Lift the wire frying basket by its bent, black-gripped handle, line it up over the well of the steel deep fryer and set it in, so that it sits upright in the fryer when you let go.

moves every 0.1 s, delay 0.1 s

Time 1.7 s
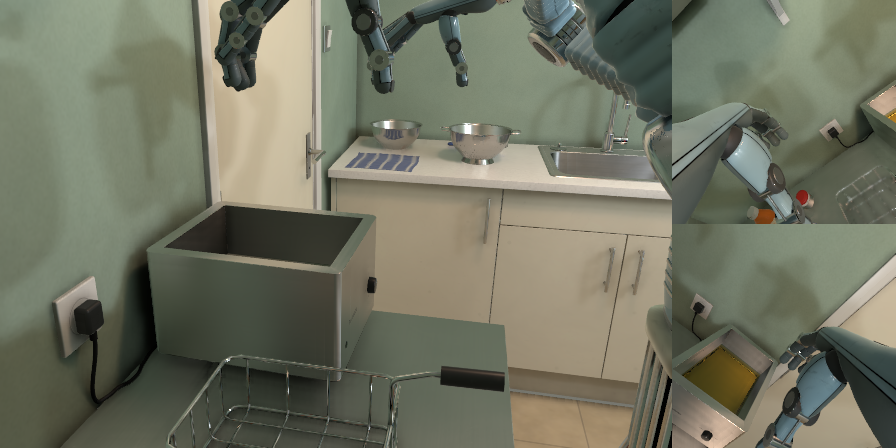C520 R534521485500600499403500524108t516523626i525655627m507655627r489656622l472656603e608507535 L494511388500600500597500476108t516477626i525345627m506345627r489344622l472344603e559514328

hold
Lt507496501i500496499m500499500
Lt536473500i501482492m500487499r500495499l500499499
Lt559442483i502468480m499463490r498480493l496495495
Lt553418457i503462468m498456482r495467484l491490489
Lt513415439i503471469m498457468r493463476l486483479
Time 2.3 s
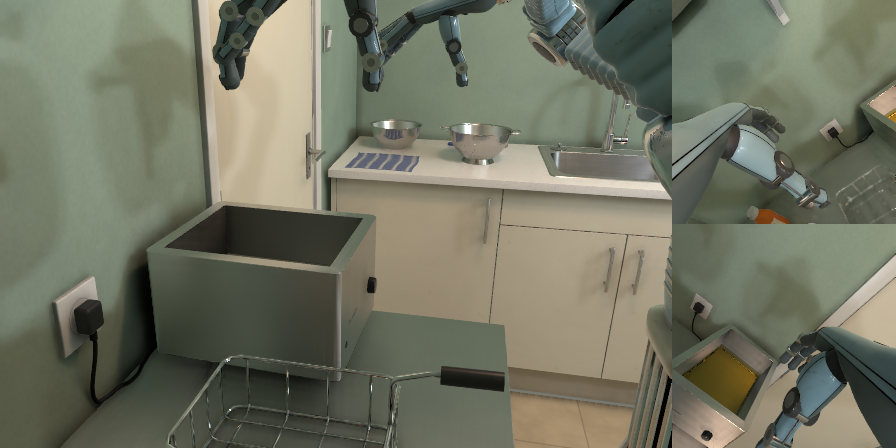C520 R534521485500600500403500524108t516523626i525655627m507655627r489656622l472656603e608507535 L495511388500600500597500476103t568437620i527318613m506317622r488330618l470343602e559514328

Lt485440452m499475476r494473475l487483477
Lt477469476i501494491m500491489r497489486l493492489
Lt487490494i500502503r499496493l497498496
Lt496498499i498523522m500513514r500504504l499499498
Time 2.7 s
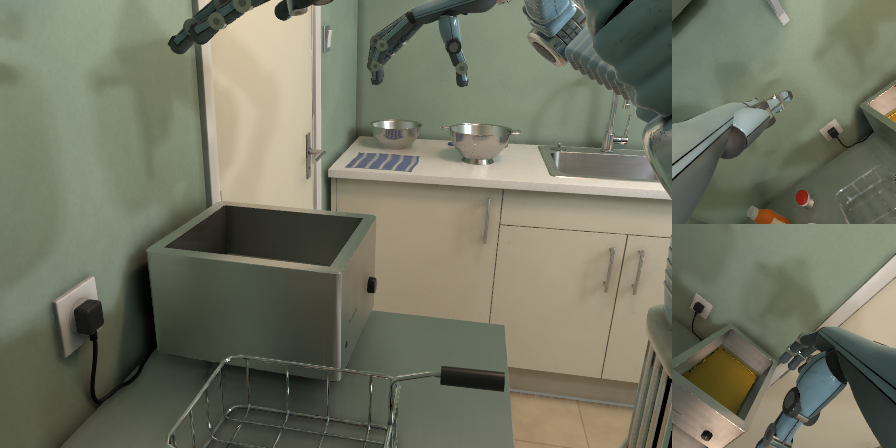C520 R534521485500600500403500524108t516523626i525655627m507655627r489656622l472656603e608507535 L495511388500600500597500476056t565363563i529296587m505286596r481298593l457327583e559514328

Lt500501502i497551528m500542527r502526522l502511510
Lt504504503i496567517m500569524r504552525l506535520
Lt504504504i498552502m500561507r504567515l508556515
Li499527497m500536498r503550501l506548503
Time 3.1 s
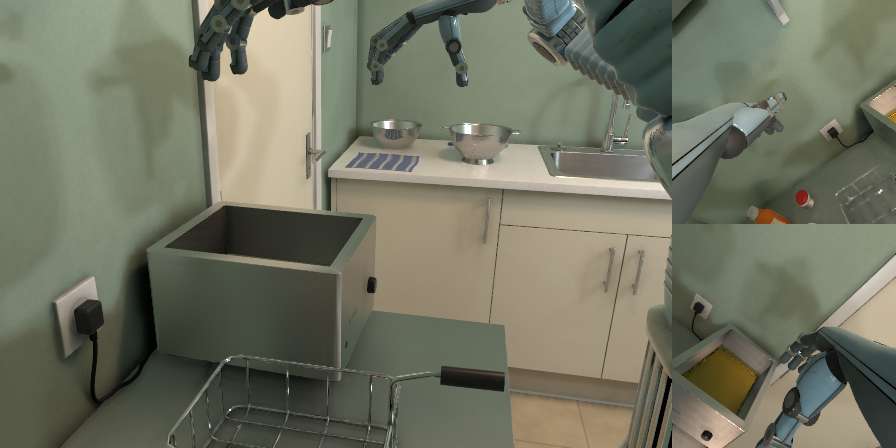C520 R534521485500600500403500524108t516523626i525655627m507655627r489656622l472656603e608507535 L495511388500600500597500476000t564365565i525360616m505345625r484339617l462354602e559514328

Lt501501502i500509498r501526497
Lm500508499r501510498
Lr500504499l501505497
R502500507 L503502500499502499500
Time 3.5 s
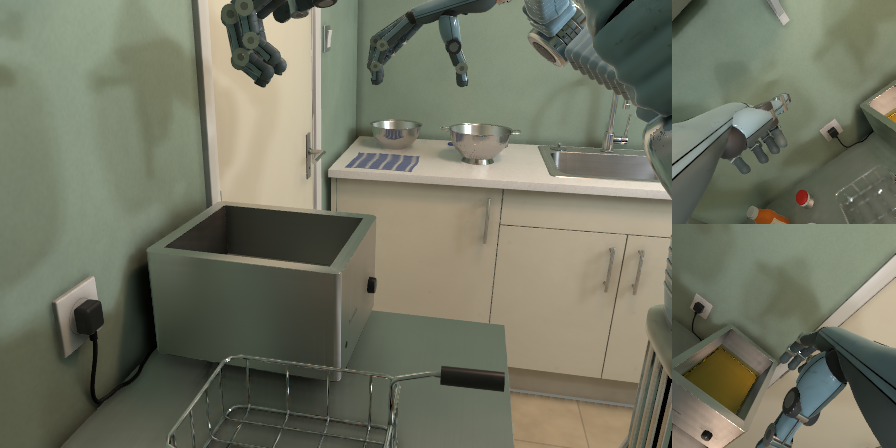C520 R534521485500600500403500524108t516523626i525655627m507655627r489656622l472656603e608507535 L495511388500600500597500476000t566366568i525376613m505369621r486378615l466391600e559514328

R505500518 L506506501497505498500
R507500527 L510510503495509497500
R508500532 L514514504493512496500
R508499534 L516517503492513495500
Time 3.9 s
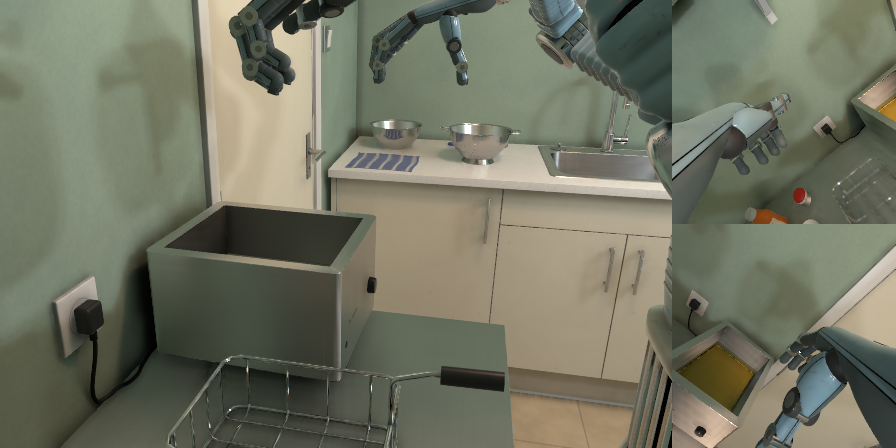C520 R537521494500600499403500524108t516523626i525655627m507655627r489656622l472656603e618508539 L498514388503600494594495466000t566366568i525376613m505371621r486379615l466394598e559515327

R508499534 L517518503491514494500
R508500533 L517517503491515494500
R508500534 L517518504492515494500
R508500534 L517518504492514494500
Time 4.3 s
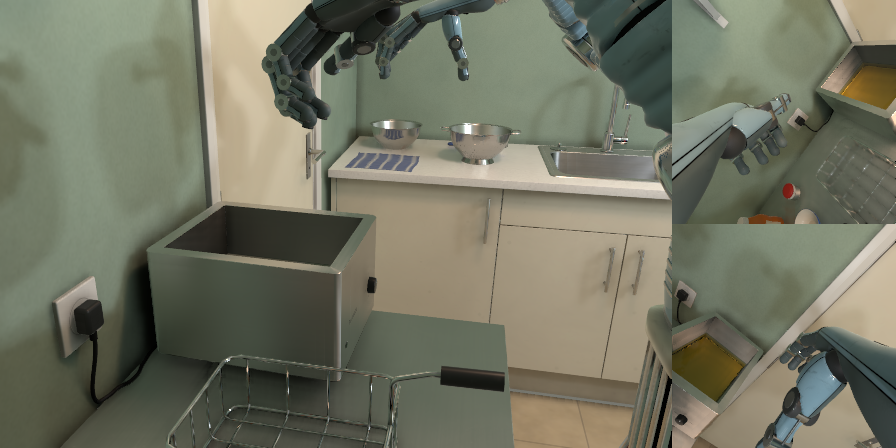C520 R540521509500600499403500524108t516523626i525655627m507655627r489656622l472656603e633509543 L506522389508597479583482448000t566366568i525376613m505371621r486379615l466394598e560517326

R508499533 L517518503491514495500
R509499533 L517519503491514495500
R509500534 L517521503492514494500
R507500531 L517522504492514494500e501500499
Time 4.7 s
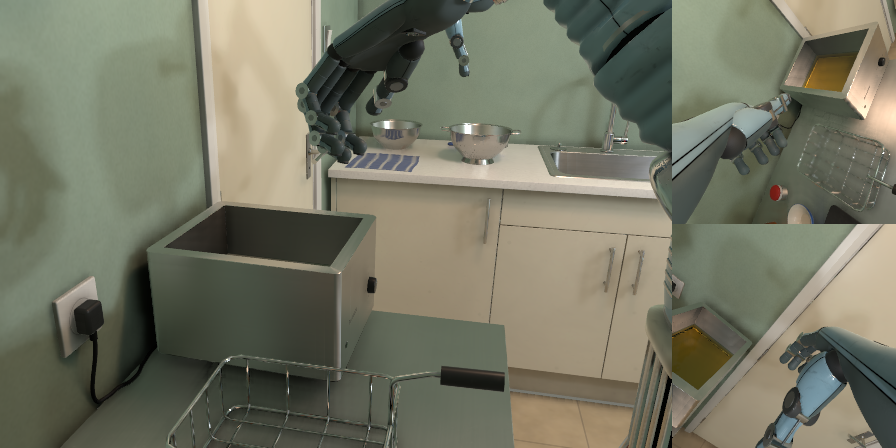C520 R544521524500600499403500524108t516523626i525655627m507655627r489656622l472656603e645508542 L513531389509593464568468434000t566366568i525376613m505371621r486379615l466394598e559519326

R506500526 L517522503491514494500e503495498
R504499517 L517522503491514494500
R502500507 L517524503492515494500
L517526503492515494500
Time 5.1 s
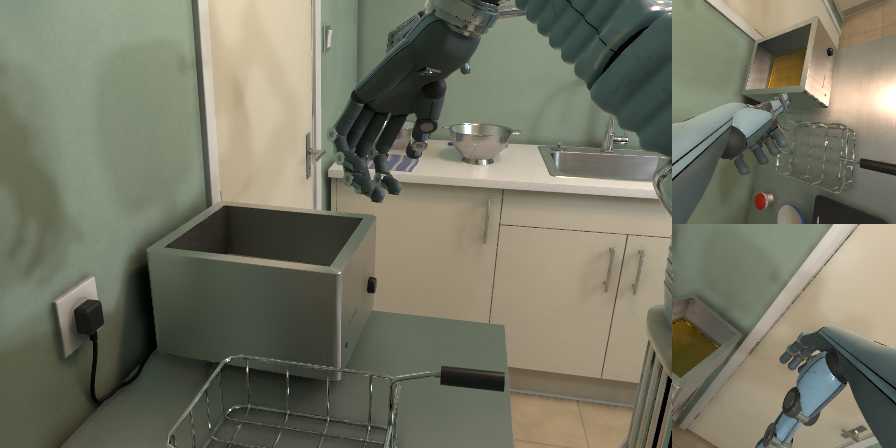C520 R547521534500600499403500524108t516523626i525655627m507655627r489656622l472656603e650506541 L521540390507586449549453427000t566366568i525376613m505371621r486379615l466394598e559520326

L517527503492514494500e499501501
L518527503492514494500e500499500
L519527503491514495500e497504502
L519529503492514495500
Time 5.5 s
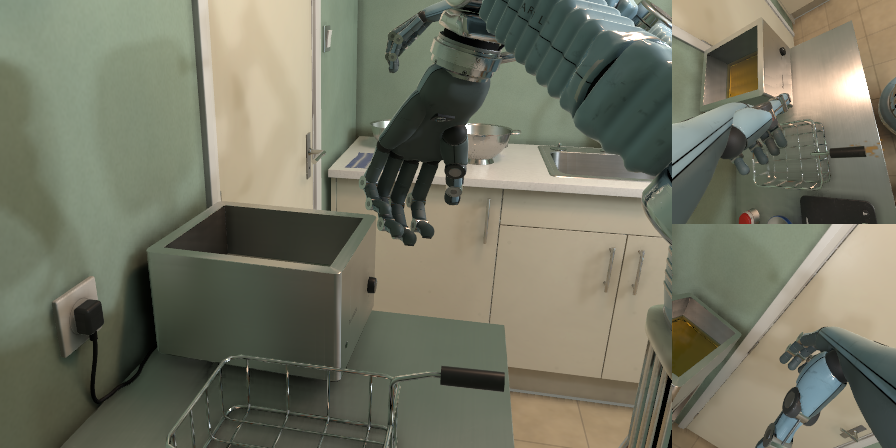C520 R547521534500600499403500524108t516523626i525655627m507655627r489656622l472656603e651506541 L528552391501578437527439425000t566366568i525376613m505371621r486379615l466394598e558521327

L518529502492514494500
R500499499 L518529502492514494500e493508508
L518529503491514494500e494503506
L518528503492514495500e493503509
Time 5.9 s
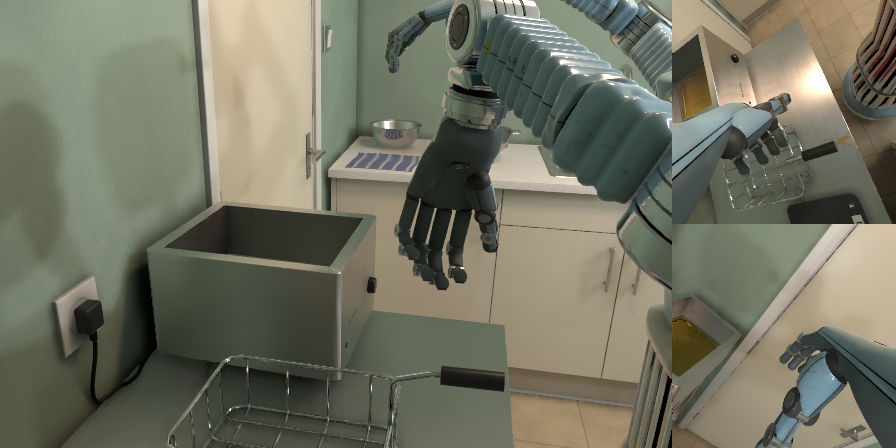C520 R547521533500600499403500524108t516523626i525655627m507655627r489656622l472656603e650507541 L536565391492569428506428431000t566366568i525376613m505371621r486379615l466394598e555524330

L518527503493513495500
L515523501494511495500
L511517500495508496500e495500506
L506510501497505498500e497494504
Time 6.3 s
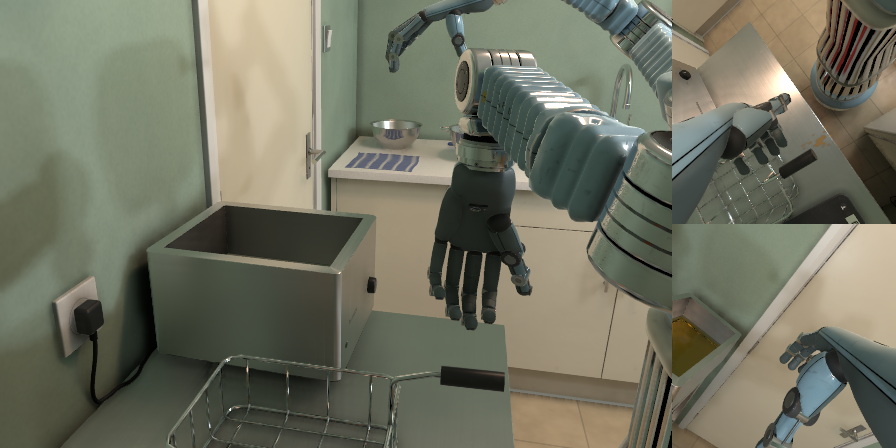C520 R547521534500600499403500524108t516523626i525655627m507655627r489656622l472656603e650506541 L543576392483561423488421440000t566366568i525376613m505371621r486379615l466394598e552527334

hold
hold
hold
L500501499
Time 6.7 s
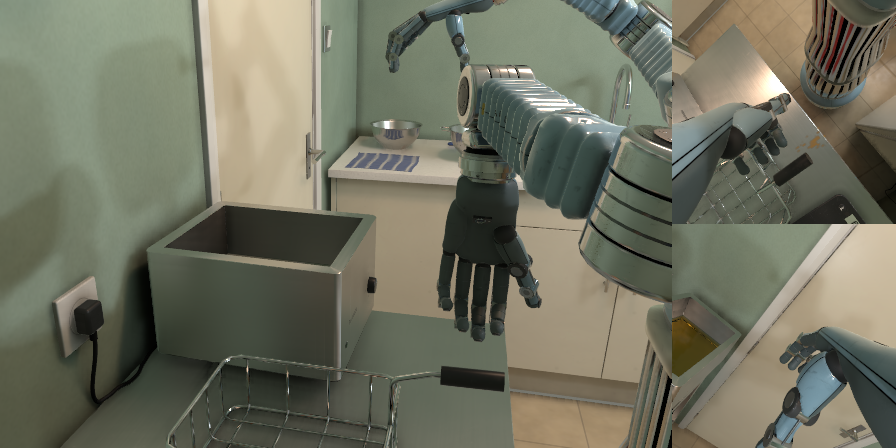C520 R547521534500600499403500524108t516523626i525655627m507655627r489656622l472656603e650506541 L544578392481560422486420442000t566366568i525376613m505371621r486379615l466394598e552526334

L500509499
L500519498
L500529497
L500537496
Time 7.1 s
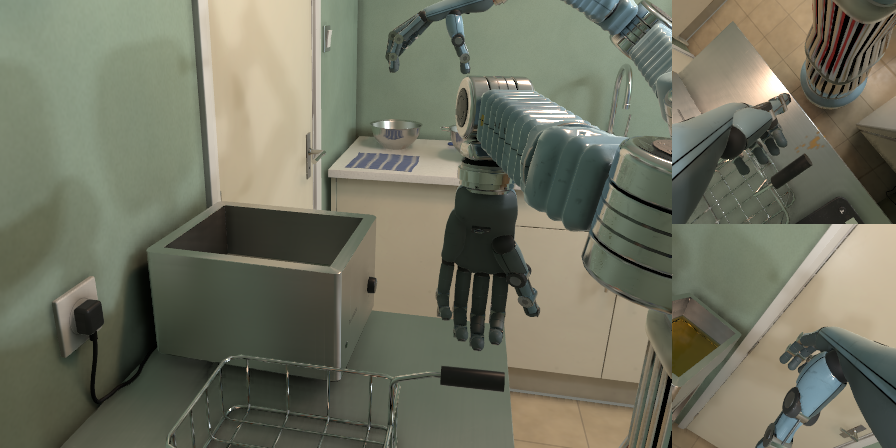C520 R547521534500600499403500524108t516523626i525655627m507655627r489656622l472656603e650506541 L543584391481560422486420442000t566366568i525376613m505371621r486379615l466394598e552530333

L499539494
L499536491
L497525483
L495513475
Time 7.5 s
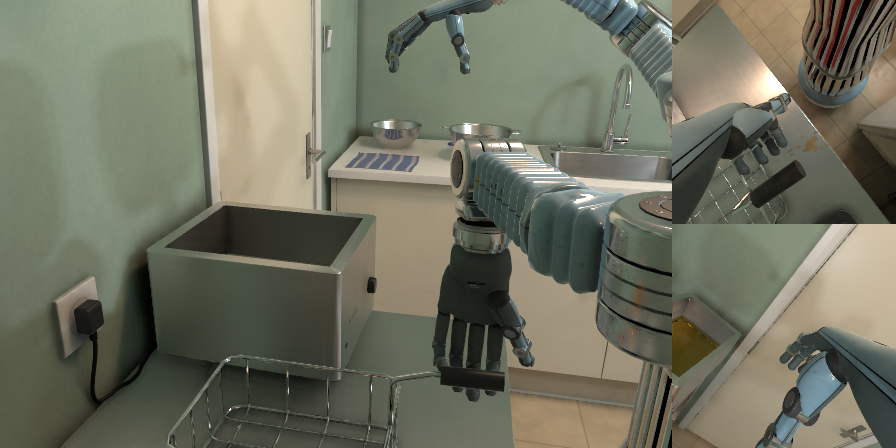C520 R547521534500600499403500524108t516523626i525655627m507655627r489656622l472656603e650506541 L543598389481560422486420442000t566366568i525376613m505371621r486379615l466394598e554537331

L495505474
L495500476i499519494m500520493r501519493l502515494
L496496482
L498493489i499518493m500519492r501519492l502514493
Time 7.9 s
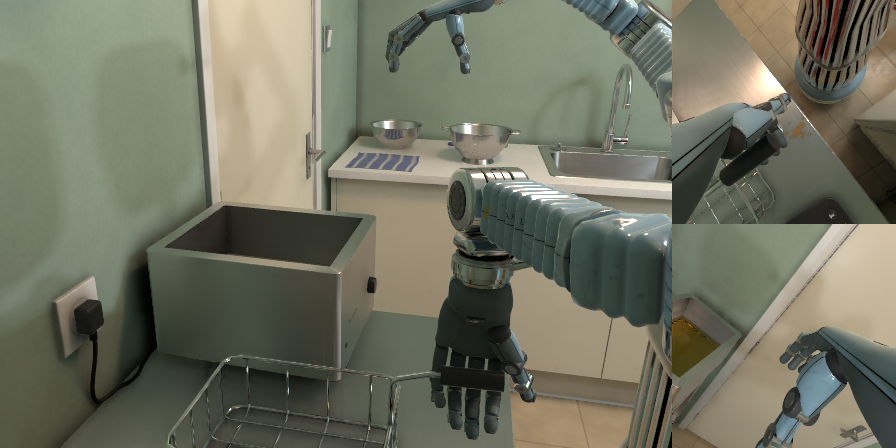C520 R547521533500600499403500524108t516523626i525655627m507655627r489656622l472656603e650506541 L540602377481560422486420442000t566366568i524388610m505383617r487390611l467403594e562534321

L499495495i500515490m501517489r501516490l501512491
Li500513489m501515489r501514489l501511490
Li500512489m500513488r500512488l500499501
L500501500i500510488m500511487r500510487
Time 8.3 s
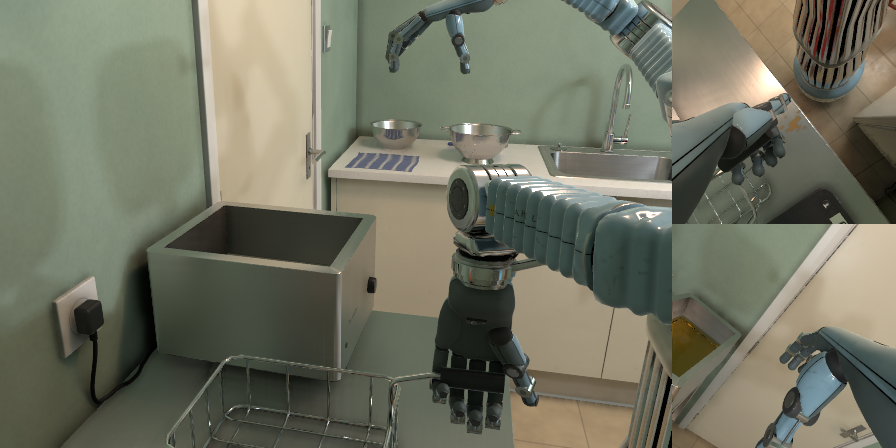C520 R547521534500600499403500524108t516523626i525655627m507655627r489656622l472656603e650506541 L540600375481560422485420442000t566366568i524407597m506405603r488411598l469419583e563533321

Li500510488m500511486r500510487
Li500510487m500511486r500510486
L500500501i500509487m500511486r500510486
Li500506492m500507491r500506491l500502499
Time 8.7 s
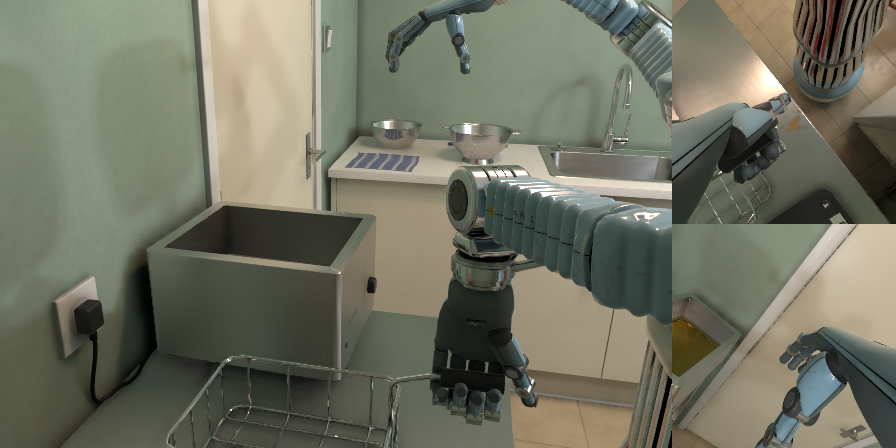C520 R547521534500600499403500524108t516523626i525655627m507655627r489656622l472656603e650506541 L540600375481560422486420442000t566366568i524420581m506419585r488424580l469413589e563533321

Li500499500m500499500r500500501l500502498
L501500500t499500500i500499500m500499500r500499500l500502498
Li500500499m500500499l500502498
Lt498499499i500500499m500500499r500500499l500503498
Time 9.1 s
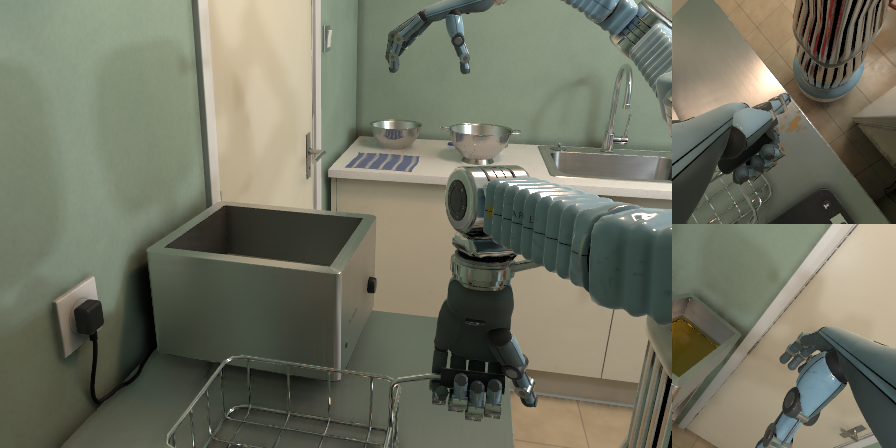C520 R547521533500600499403500524108t516523626i525655627m507655627r489656622l472656603e650506541 L540601376481560422485420442000t566366568i524423577m506422580r488427575l469415587e563533321

L500500500t496498499i500500499m500500498r500500499l500503498
Lt496498499i500500499l500502498
L500501501t496499499i500501497m500501497r500501498
Lt497499499m500501497r500501498l500501499
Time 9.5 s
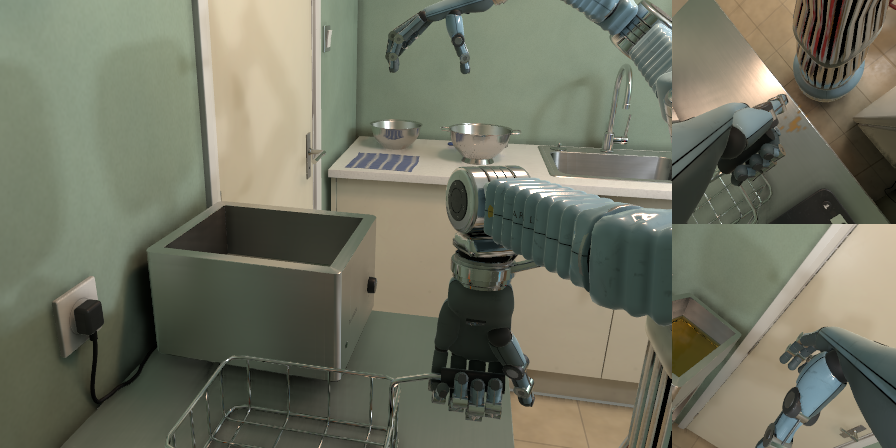C520 R547521533500600499403500524108t516523626i525655627m507655627r489656622l472656603e650506541 L540601376481560422485420442000t562364567i524423575m506422578r488427574l469418585e562534321

Lt497499499r500501498
Lt496499499i500501498m500501497r500501498l500501499
Li500501498r500500498
L500500500i500500498m500500497r500500498l500501499
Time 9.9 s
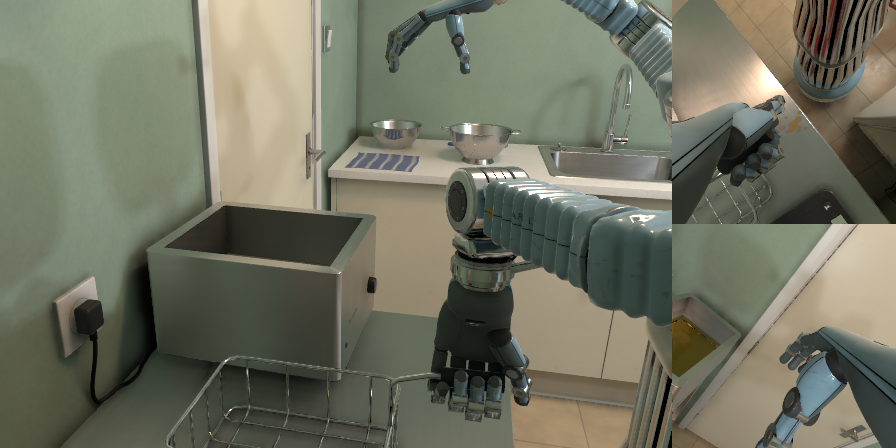C520 R547521533500600499403500524108t516523626i525655627m507655627r489656622l472656603e650506541 L540601376481560422485420442000t557363565i524425573m506424575r488428572l469419584e562534321

Li500500498m500500497r500500498
L500500500i500500498r500500498l500501499
Li500500498m500500497r500500498
L501500500i500500498m500500497r500500498
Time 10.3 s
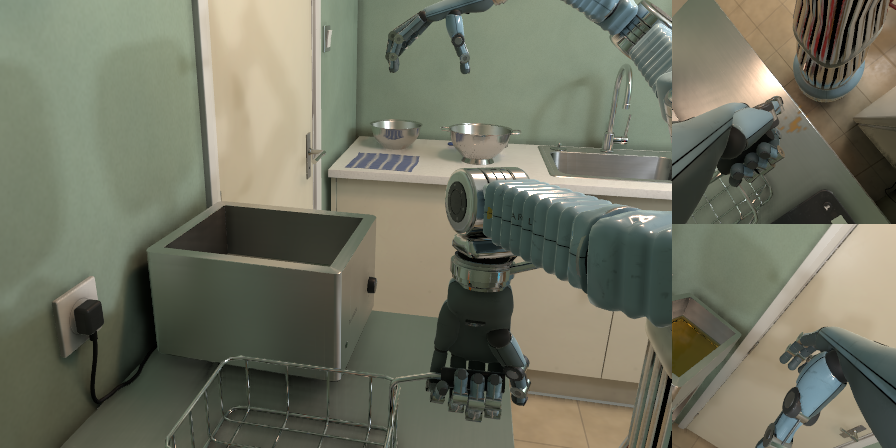C520 R547521533500600499403500524108t516523626i525655627m507655627r489656622l472656603e650506541 L540601376481560422485420442000t556363565i524425571m506425572r488427569l469420582e562534321

Li500500498r500500498l500501499
L500501501i500500498m500500497
Lt501500500i500500498r500500498
Lt504501501i501500498l500501499
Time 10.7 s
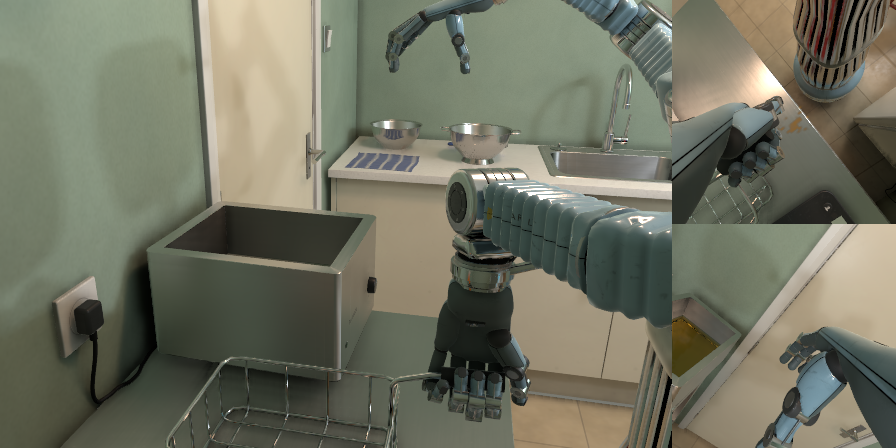C520 R547521533500600499403500524108t516523626i525655627m507655627r489656622l472656603e650506541 L540601376481560422485420442000t556363565i523426569m506426569r488427567l469421581e562534321

Lt506502502i501500498m500500497r500500498
Lt507503502i500500498
L501501500t506502502i500500498r500500498l501501499
Li500500498m500500498
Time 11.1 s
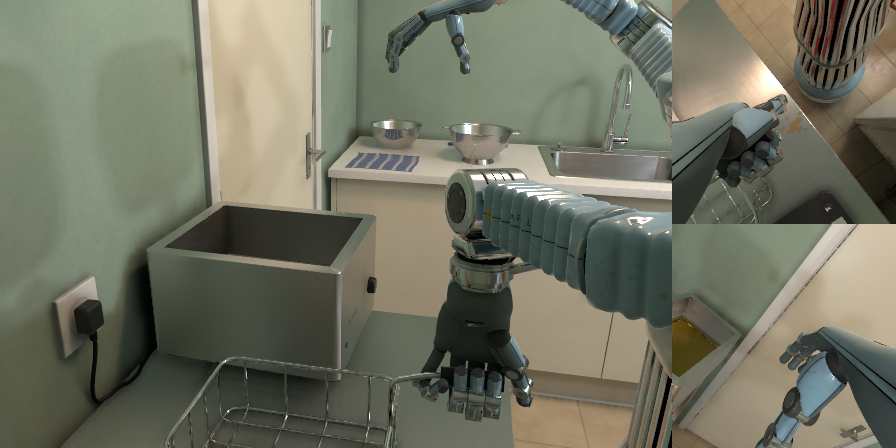C520 R547521533500600499403500524108t516523626i525655627m507655627r489656622l472656603e650506541 L540602376481560423485420441000t565366567i524427568m506427567r488427566l469422580e562534321

Li500500498m500500498
Li500500498m500500498r499500498l500501499
Li500500498m500500498
L500501500i500500498m500500498
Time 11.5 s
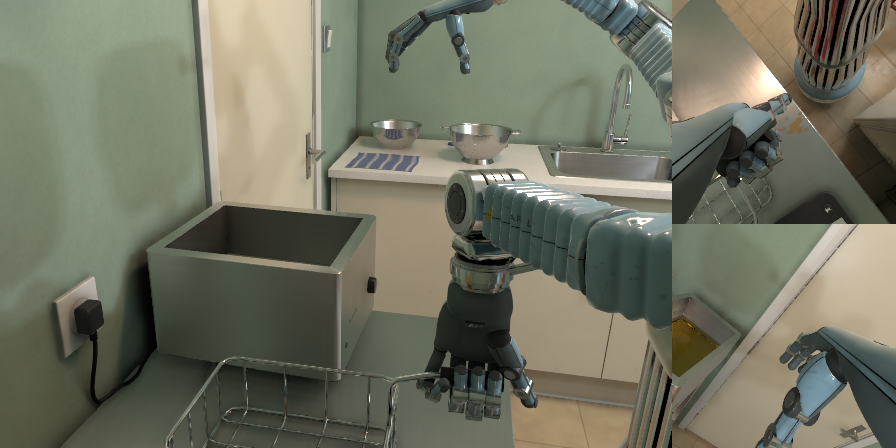C520 R547521533500600499403500524108t516523626i525655627m507655627r489656622l472656603e650506541 L540602376482561423485420441000t567367568i524427567m506428565r487427565l470423579e562534321

Li500500498m500500498r500500498l500501499
L501501501i500500498m500500498
Lm500500498
Li500500498m500500497r500500498l500501499
hold
Li500500498
